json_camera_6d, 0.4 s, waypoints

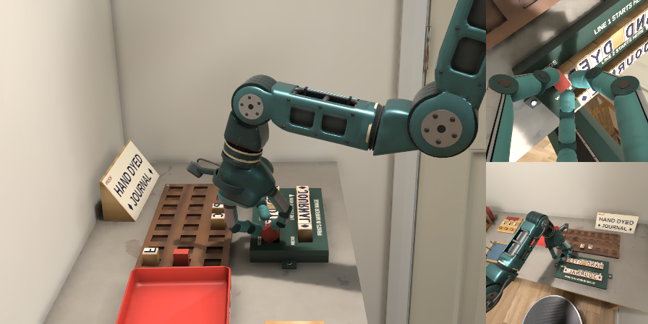R 37 99 1204, 30 63 71, 77 -60 20, 16, tips 0 -18 152, 12 7 150, -15 9 151. Camera 601, -3 -93 -37
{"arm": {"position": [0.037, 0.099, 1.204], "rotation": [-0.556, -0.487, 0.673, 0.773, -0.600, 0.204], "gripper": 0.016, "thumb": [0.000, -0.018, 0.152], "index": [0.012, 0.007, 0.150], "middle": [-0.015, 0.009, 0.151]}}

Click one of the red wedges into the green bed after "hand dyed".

{"arm": {"position": [0.045, 0.090, 1.198], "rotation": [-0.474, -0.640, 0.604, 0.879, -0.382, 0.284], "gripper": 0.015, "thumb": [0.000, -0.016, 0.151], "index": [0.014, 0.008, 0.151], "middle": [-0.013, 0.007, 0.150]}}
